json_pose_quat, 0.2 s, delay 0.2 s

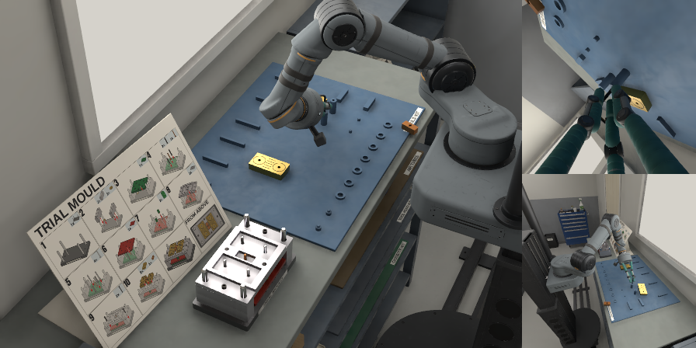R 477 -122 69, -1 -83 -56, -1 56 -83, 15. Base. Camera -127 1411 1331, 34 -66 -67, -89 -45 -1
{"arm": {"position": [0.477, -0.122, 0.069], "rotation": [0.007, 0.002, -0.884, 0.467], "gripper": 0.015}, "base": [0.000, 0.000, 0.000]}

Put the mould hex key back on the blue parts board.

{"arm": {"position": [0.477, -0.126, 0.069], "rotation": [0.005, 0.004, -0.885, 0.466]}}
